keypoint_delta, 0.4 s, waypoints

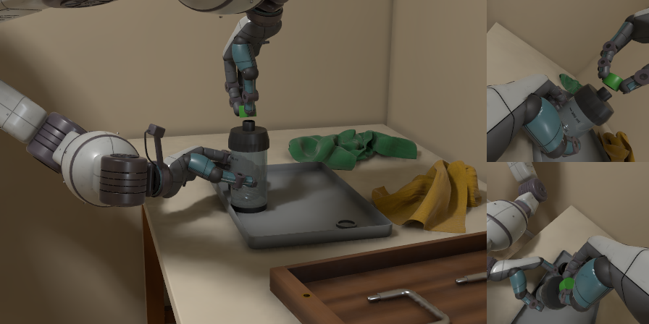R 2 295 1358, 6 98 -19, -32 20 93, 21, tips 21 36 153, 29 77 154, 6 77 154. L 2 427 1350, 97 24 7, 8 0 -100, 63, tips 21 -16 153, 30 -98 155, 6 -100 155. Camera 498, 0 29 96, 100 0 0

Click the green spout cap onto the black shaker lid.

R501508499494504513504498486t504533488i500478491m501490496 L500500500499500515501500485t503464492i500522496m500513497
